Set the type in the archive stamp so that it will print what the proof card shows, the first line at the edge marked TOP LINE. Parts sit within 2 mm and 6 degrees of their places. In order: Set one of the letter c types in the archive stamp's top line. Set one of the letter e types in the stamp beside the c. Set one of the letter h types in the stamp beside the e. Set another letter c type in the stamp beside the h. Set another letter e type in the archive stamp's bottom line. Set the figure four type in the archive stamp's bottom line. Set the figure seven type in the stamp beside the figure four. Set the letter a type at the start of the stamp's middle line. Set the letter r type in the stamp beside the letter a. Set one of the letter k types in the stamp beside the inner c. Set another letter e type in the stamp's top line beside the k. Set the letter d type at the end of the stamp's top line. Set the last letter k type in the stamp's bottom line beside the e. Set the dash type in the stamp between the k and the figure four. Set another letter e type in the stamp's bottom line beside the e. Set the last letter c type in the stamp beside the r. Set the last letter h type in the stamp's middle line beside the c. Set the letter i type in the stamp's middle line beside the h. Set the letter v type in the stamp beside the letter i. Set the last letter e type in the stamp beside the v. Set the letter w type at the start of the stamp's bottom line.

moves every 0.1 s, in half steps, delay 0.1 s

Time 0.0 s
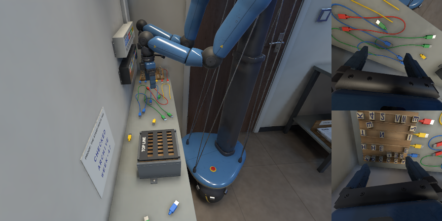C537 R464608555500600500533500406094e536572531 L479608461500600500533500406094e553565436

hold
R504498502500508500500 L506496487500492504500
R512498503500522502500 L514488467501480508500
R521496507500536504500 L525482445502466514500
R527494509500548504500 L533476425504456521500
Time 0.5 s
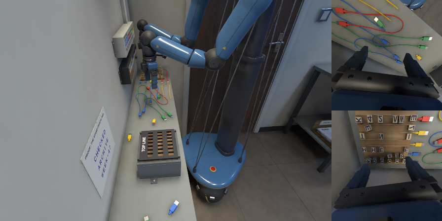C537 R465607556499600500522500402094e537572531 L480606456495600500543502410094e556567434

R529492510500554504500 L538474416508450521500
R529492510498556504500 L538472416510448521500
R529496511498556504500 L536472416510448521500
R529496513498556504500 L536474416512450522500
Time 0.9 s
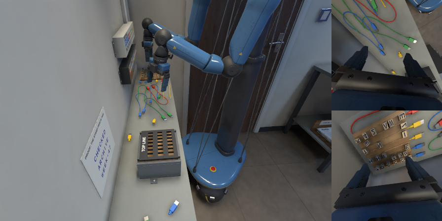C537 R472606558496600500480499402094e543573530 L489600438478598502572517433094e572572427

R529496511498556504500 L536474416516450522500
R529494511496556503500 L536472416516452522500
R529494510496556503500 L536472416518452520500
R529494511496554503500 L536472418522454521500
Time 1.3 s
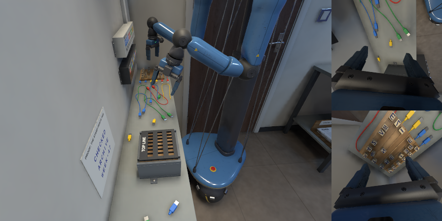C537 R478605561492600499440495420094e549574528 L497594419462592502587537467094e589574423

R529494511496554502500 L532472415524454521500
R527494511496556502500 L527470413524454521500
R527496511494556503500 L521470412526456521500
R529496511494556503500 L515470409528458521500
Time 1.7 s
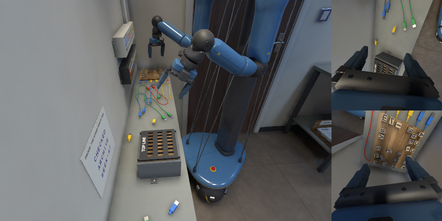C537 R484604563490600500413491452094e554574526 L504587400446584503584554507094e600574427

R527494509494554503500 L513468407530458522500
R525494509494550503500 L517468407534458520500
R523496509496542504500 L525470410536462520500
R517498506496532502500 L532470413536464520500
